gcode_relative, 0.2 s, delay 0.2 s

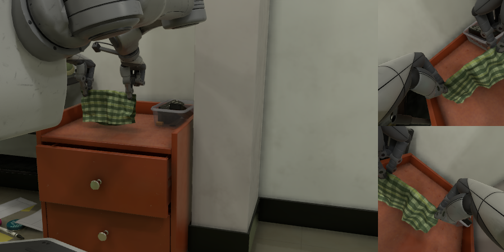R 713 223 523, 4 5 -100, 93 35 6, 0, tips 17 43 135, 19 56 136, 7 49 67, -12 47 60. L 672 377 522, 6 -2 -100, -98 -17 -6, 0, tips 17 -42 135, 18 -56 136, 7 -49 67, -11 -47 60. Camera -393 -686 789, 82 51 -25, 53 -85 2

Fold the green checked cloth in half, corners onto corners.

T1 G91 G1 X23.7 Y9.2 Z2.1 A0.8 B-2.5 C-0.1 S0.4
T2 G91 G1 X22.9 Y8.5 Z3.3 A0.3 B-2.5 C-0.1 S0.1
